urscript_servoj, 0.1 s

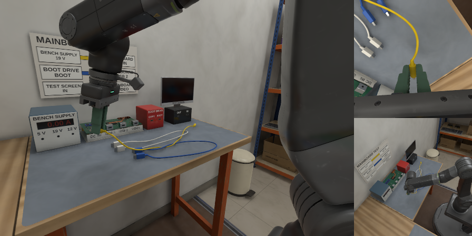R joints -30 25 81 4 63 -20, 528 213 114, 14 15 -98, -75 66 0, 11. Torso joints 293. Base. Camera 68 310 263, 75 -61 -26, -62 -78 3
servoj([-0.5248, 0.4354, 1.4137, 0.0723, 1.0948, -0.3519])
rq_move(230)
set_torso([0.293])
set_base([0.000, 0.000, 0.0000])

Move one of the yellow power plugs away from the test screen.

servoj([-0.5612, 0.5115, 1.4257, 0.1065, 1.0147, -0.4881])
rq_move(255)
set_base([0.000, 0.000, 0.0001])
